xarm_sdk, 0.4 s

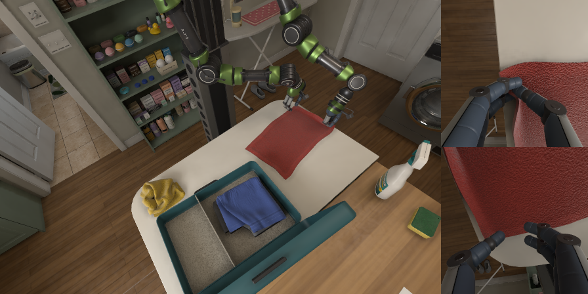R 389 173 84, 0 0 -100, -14 -99 0, 28, tips 0 -23 145, 12 22 147, -12 22 146. L 569 250 26, 0 0 -100, -15 -99 0, 0, tips 0 5 144, 12 2 144, -12 -3 146. Base. Camera 872 -543 895, -53 27 -81, 60 79 -13
right.set_servo_cartesian([389.4, 172.9, 83.9, -179.8, -0.2, -7.9])
right.set_gripper_position(191)
right.move_thumb(0.0, -23.2, 145.4)
right.move_index(11.5, 22.4, 146.6)
right.move_middle(-11.5, 22.1, 146.5)
left.set_servo_cartesian([568.9, 250.4, 26.1, -179.8, 0.0, -8.5])
left.set_gripper_position(0)
left.move_thumb(0.0, 4.6, 144.2)
left.move_index(11.5, 2.2, 143.7)
left.move_middle(-11.5, -2.7, 146.1)
base.move(0.0, 0.0, 0.0)

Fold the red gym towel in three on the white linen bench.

right.set_servo_cartesian([374.5, 233.2, 57.0, -180.0, 0.1, 0.2])
right.set_gripper_position(190)
right.move_thumb(0.0, -23.1, 145.4)
right.move_index(11.5, 22.1, 146.5)
right.move_middle(-11.5, 22.1, 146.4)
left.set_servo_cartesian([569.1, 250.7, 25.9, -179.8, 0.1, -8.5])
left.set_gripper_position(2)
left.move_thumb(0.0, -25.6, 122.9)
left.move_index(11.5, 20.0, 132.5)
left.move_middle(-11.5, 22.8, 130.7)
base.move(0.0, 0.2, 0.0)
